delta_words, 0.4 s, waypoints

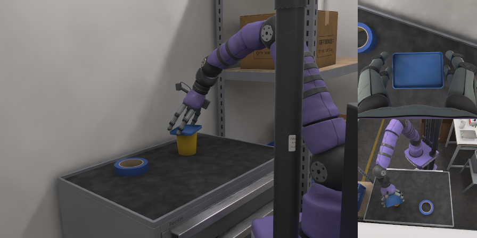R -2 317 1306, -45 87 19, 40 0 92, 119, tips 19 -68 147, 18 67 147, -18 68 147, -18 -67 146. Camera 425, -1 22 98, 100 5 0

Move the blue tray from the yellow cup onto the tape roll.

R up 1 close 8t500501500i500495500m500495500r500505501
